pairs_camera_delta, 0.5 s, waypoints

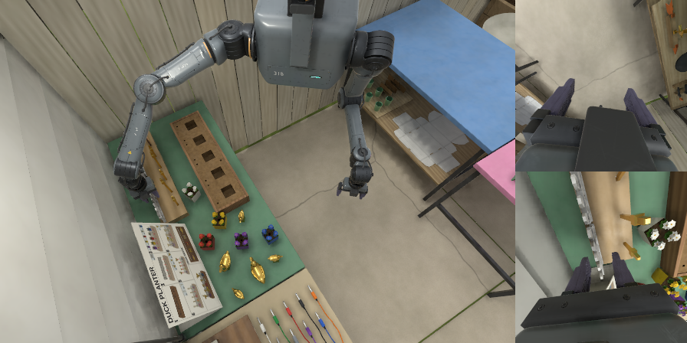R -470 113 1282, 7 45 89, 89 -44 15, 40. L 432 106 1359, 6 46 88, -98 -14 14, 94. Base. Camera 2117, -6 -46 -89

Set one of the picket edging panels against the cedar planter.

R: position x=-9 y=+16 z=+14 rotation rx=-0.3 ry=-1.5 rz=-1.6 | L: position x=+0 y=+0 z=+0 rotation rx=+0.0 ry=-0.1 rz=+0.0 | base forward=+0 left=+0 turn_left=+0.0
